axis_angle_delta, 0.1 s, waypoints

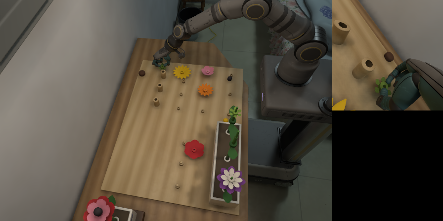R 639 -27 27, 0 0 -100, 98 21 0, 6, tips 14 25 91, 15 50 92, 5 37 57. Base. Camera 415 735 878, 16 -51 -85, -98 -18 -7

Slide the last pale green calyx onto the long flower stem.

position: 0.0 0.0 2.2; rotation: -0.05 -0.04 -1.00 0.7; gripper: 0.0; thumb: 0.1 0.5 -0.2; index: 0.1 -0.4 -0.2; middle: 0.0 0.0 -0.2
base: 0.0 0.0 0.0
